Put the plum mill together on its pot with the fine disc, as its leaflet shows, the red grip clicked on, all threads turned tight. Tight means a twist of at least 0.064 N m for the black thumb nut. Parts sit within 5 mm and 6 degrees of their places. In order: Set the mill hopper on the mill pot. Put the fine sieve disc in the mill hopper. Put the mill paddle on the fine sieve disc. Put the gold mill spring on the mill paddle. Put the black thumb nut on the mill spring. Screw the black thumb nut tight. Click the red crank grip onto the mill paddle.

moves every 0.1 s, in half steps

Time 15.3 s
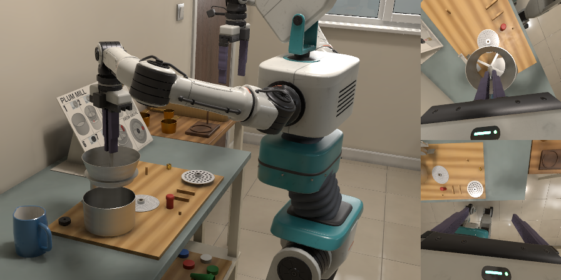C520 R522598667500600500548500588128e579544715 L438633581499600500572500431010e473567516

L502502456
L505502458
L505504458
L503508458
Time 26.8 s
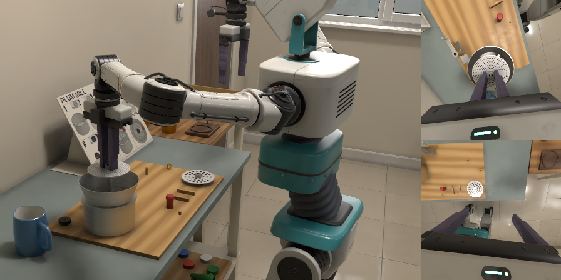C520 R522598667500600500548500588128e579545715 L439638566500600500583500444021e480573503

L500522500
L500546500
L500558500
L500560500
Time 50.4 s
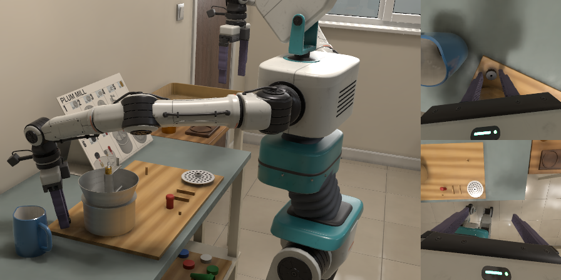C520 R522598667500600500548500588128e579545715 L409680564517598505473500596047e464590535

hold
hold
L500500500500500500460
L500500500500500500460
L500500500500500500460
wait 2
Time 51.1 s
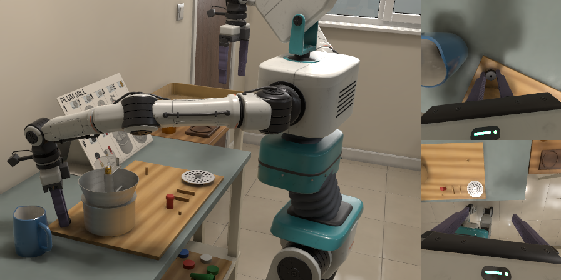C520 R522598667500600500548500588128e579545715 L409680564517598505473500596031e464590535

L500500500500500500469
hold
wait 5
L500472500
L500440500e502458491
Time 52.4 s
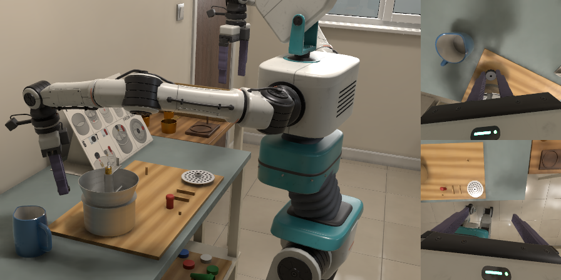C520 R522598667500600500548500588128e579545715 L410652564516599505472499596030e466577530

L520384499500474498500
L527388500500448498500
L537400502500430498500
L550414503500420498500
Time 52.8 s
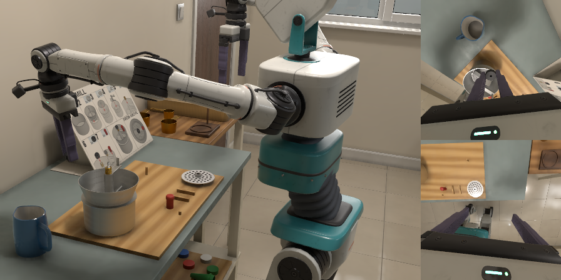C520 R522598667500600500548500588128e579545715 L416629565513599511436500577030e472566521

L566438503500414498500
L579464505502414498500
L588500507502418498500e544530414
L583530506502428498500e536548426
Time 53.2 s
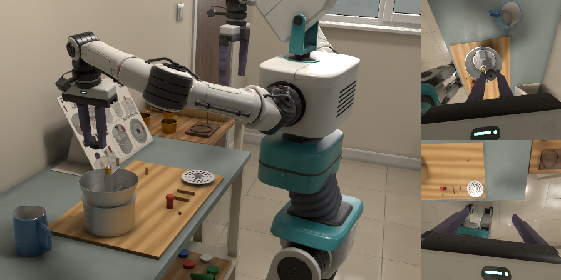C520 R522598667500600500548500588128e579545715 L434624566503599517403499525030e482565503

L556544504502450498500
L527542502502474498500
L511528502500490498500
hold
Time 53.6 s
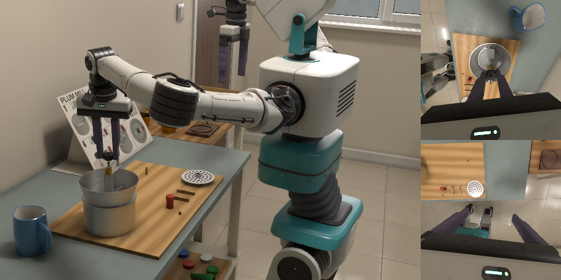C520 R522599667500600500548500588128e579544715 L439631566501598518400500507030e486571496

L500502500
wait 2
L498502500
L498506500
L500512500
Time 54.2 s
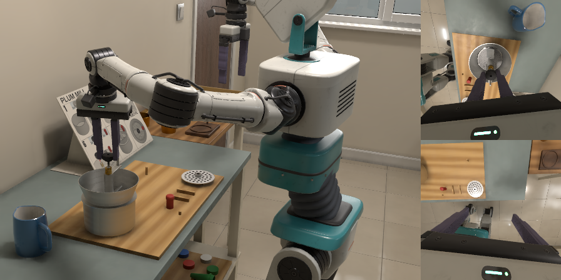C520 R522598667500600500548500588128e579544715 L439632566501598517400500507030e486571496

L500516500
L500516500
L500514500
L500510500
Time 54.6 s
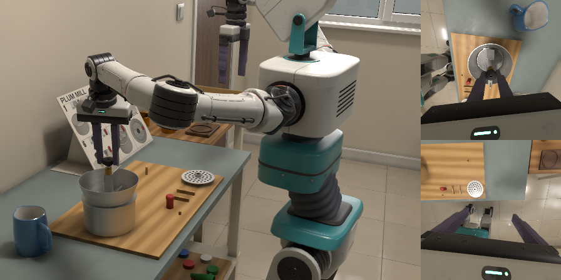C520 R522598667500600500548500588128e579544715 L439634566501598518400500507030e486572496

hold
hold
L500500500
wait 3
L500500500500500500512
hold
hold
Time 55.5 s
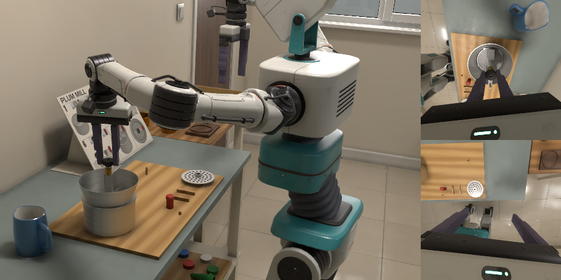C520 R522598667500600500548500588128e579544715 L439635566501598518400500507039e485572496

hold
L500502500492486500500
L500504500475456498500
L502502500467444497460
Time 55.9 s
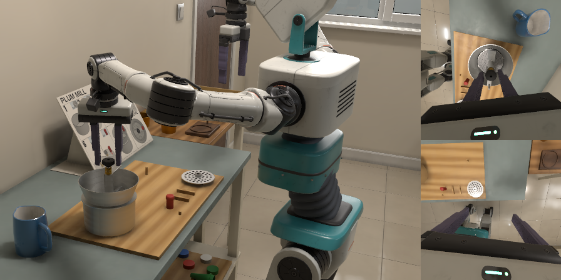C520 R522598667500600500548500588128e579544715 L439635566500600509400501492042e483570499

L500500500479464499460
L500500498494488499460
hold
L502500500500500500468
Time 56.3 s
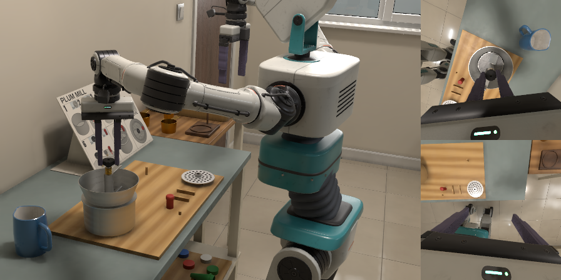C520 R522598667500600500548500588128e579544715 L439635566500600500403500476031e481567504

hold
L500502500500518500500
L500502500502564500500
L500502500500600500500e500500500
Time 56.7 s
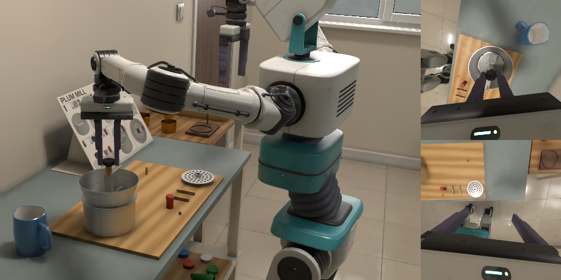C520 R522598667500600500548500588128e579544715 L439635566500600500400500497031e481567504

L500502500500614500500
L500502500500616500500
L500502500500614500500
L500502500500614500500
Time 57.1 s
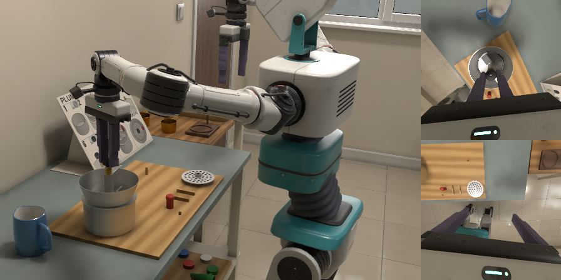C520 R522598667500600500548500588128e579544715 L439635566500600500425500566031e481569503

L500502500500616500500e500502500
L500502500500616500500
L500502500500616500500
L500502500500616500500
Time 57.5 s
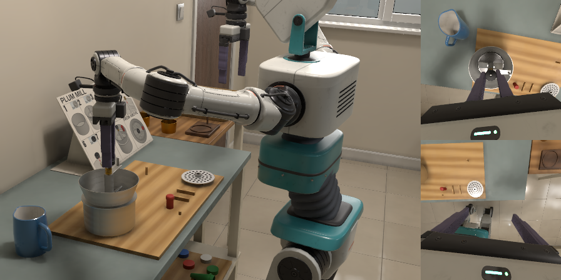C520 R522598667500600500548500588128e579545715 L439635566500600500513500599031e480570503

L500502500500616500500e500504498
L500502500500616500500
L500502500500616500500
L500502500500614500500e500502500
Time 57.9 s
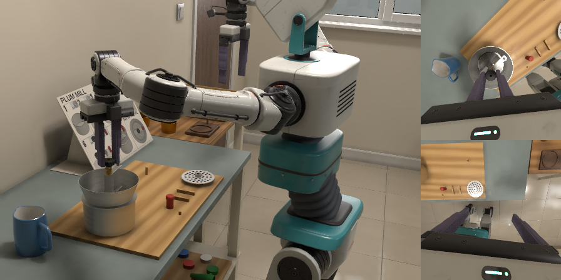C520 R522598667500600500548500588128e579544715 L439636566500600500578500563031e480571503

L500502500500614500500
L500502500500616500500
L500502500500616500500
L500502500500616500500e500500500
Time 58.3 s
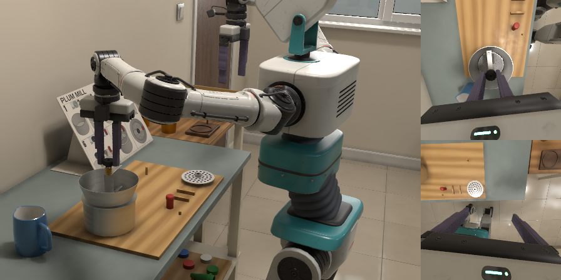C520 R522598667500600500548500588128e579545715 L439636566500600500596500471031e480572503

L500502500500616500500
L500502500500616500500
L500502500500614500500
L500502500500614500500e500500500
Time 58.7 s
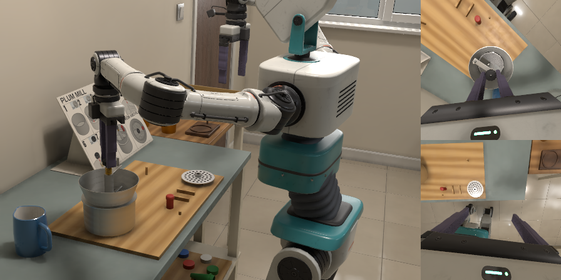C520 R522598667500600500548500588128e579545715 L439636566500600500540500408031e480573503

L500502500500616500500
L500502500500610500500
L500502500500596500500
L500502500500574500500
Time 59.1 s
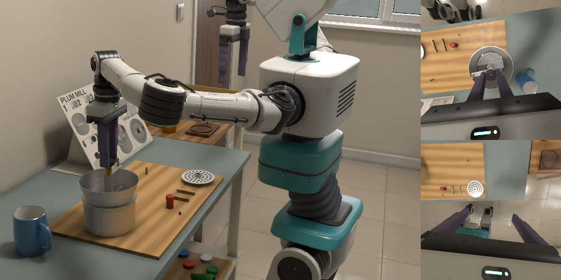C520 R522598667500600500548500588128e579545715 L439636566500600500462500408031e479574503

L500502500500538500500
hold
hold
L500502500500500500511
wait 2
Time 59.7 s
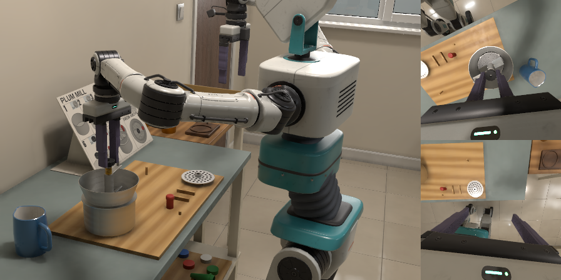C520 R522598667500600500548500588128e579545715 L439636566500600500446500416031e479574503

hold
hold
hold
L500498500500496500500
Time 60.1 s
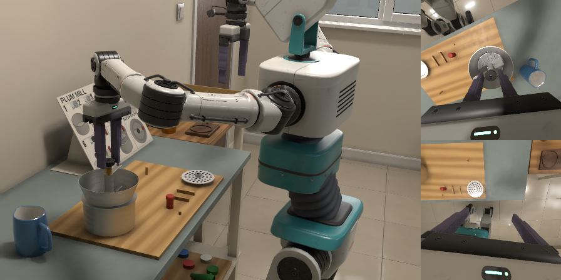C520 R522598667500600500548500588128e579545715 L439636566500600500447500415042e479574503

L500498500500462500500e502492500
L500500500500418500500
L500500500500392500500
L500500500500388500500e502494500
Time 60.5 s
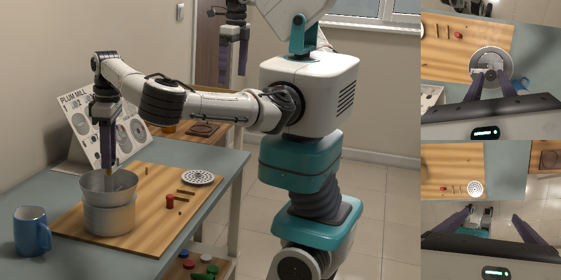C520 R522598667500600500548500588128e579544715 L439636566500600500495500400042e479573503

L500500500500388500500
L500500502500386500500
L500500500500386500500
L500500500500388500500e502494500
